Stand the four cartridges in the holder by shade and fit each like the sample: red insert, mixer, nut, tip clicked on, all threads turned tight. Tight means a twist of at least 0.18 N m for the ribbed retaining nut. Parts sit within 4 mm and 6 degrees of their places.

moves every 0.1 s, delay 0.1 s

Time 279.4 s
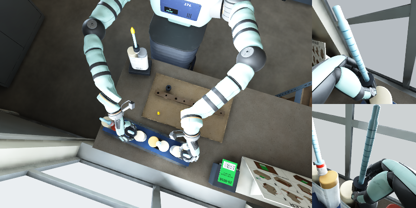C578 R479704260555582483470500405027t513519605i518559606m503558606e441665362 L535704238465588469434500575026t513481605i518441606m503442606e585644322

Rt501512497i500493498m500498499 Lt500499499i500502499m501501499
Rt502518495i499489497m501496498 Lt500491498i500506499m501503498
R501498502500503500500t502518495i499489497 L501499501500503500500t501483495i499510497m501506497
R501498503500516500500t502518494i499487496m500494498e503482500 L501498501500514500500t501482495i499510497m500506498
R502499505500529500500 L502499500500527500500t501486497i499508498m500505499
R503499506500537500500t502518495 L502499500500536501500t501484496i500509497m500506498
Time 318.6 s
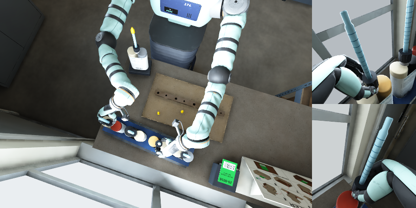C578 R452702272503588453400500494030t512520604i519562606m503562605e446683361 L510702248459589522546499589028t513481604i518439605m503442605e573685321

R497499502500463500500t500497500e462502521 L499498507499463500500i500497500m500496500
R496499501500457499500t500497500m500501500 L498498508500457501500i500499500
R496498500500454499500 L498498506500455501500m500498500
R497498499500454499500i499500500 L498498505500455500500t499501500
R498498499500454499500t501499500 L498499504500455500500
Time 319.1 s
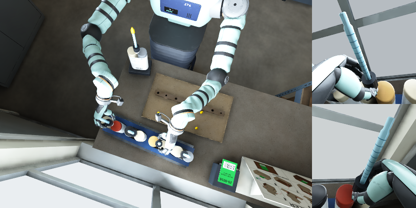C578 R452702272532589467427500431035t512516604i519564606m503564605e431684370 L509702249454588490478500598035t513484604i518436605m503437605e574696324

R498498498499455499500 L498499503500455500500
R499498498499458499500 L498498503500458500500
R500497498499464500500 L498498503500464499500
R502497500499478500500 L500499503500478499500
R503498501
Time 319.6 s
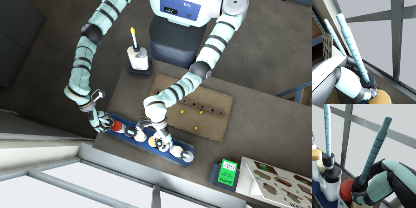C578 R451702271547588498495500400036t513515604i518564606m503564605e434681367 L508702249474588460417500556035t513485604i518436605m503437605e551688330

hold
hold
hold
hold
Rt500505500i500493500m500494500 Lt500494500i500505500m500505500
Rt500510500i500489500m500489500 Lt500489500i500511500m500510500
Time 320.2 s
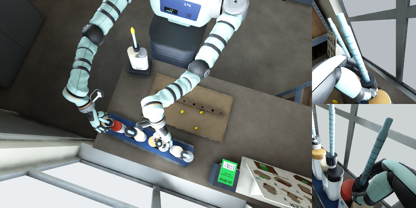C578 R451702271547588498496500400036t513515604i518564606m503564605e434681367 L508702249474588460416500555035t513485604i518436605m503437605e551687330

Rt500505499i500497499m500499499 Lt500495499i500503499m500501500
Rt501510498i500494498m500499499 L502498502t501491498i500504499m500499500
Rt501517495i499490496m500497498 Lt502483495i499507497m500501498
R502498502500503500500t501514497 L502498501500503500500t502483495i499509497
R502498503500517500500t501511497i499491498 L503498501500514500500t501488497i499508498m500504499
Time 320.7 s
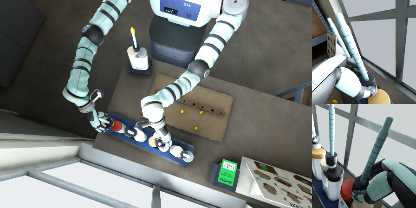C578 R451702271547588498495500400025t513521604i518558605m503559605e434682367 L508702249474588461417500556024t513479604i518441605m503441604e551688330

R502498504500532500500i500492498 L504498500500527500500t501489498
R504498505500542500500t502513497i500491498 L504498499500538500500t500487497i500510498e539518488
R505499504500548500500t502514496i499490497m500495499 L504498498500544500500t500484496i500511498e542511487
R505499502500552500500t502516496i499488497 L504499498500546500500t501482494i500511497m501504499e538503488
R505498501500552500500t502517496m501494499 L503499497500546501500t501482495
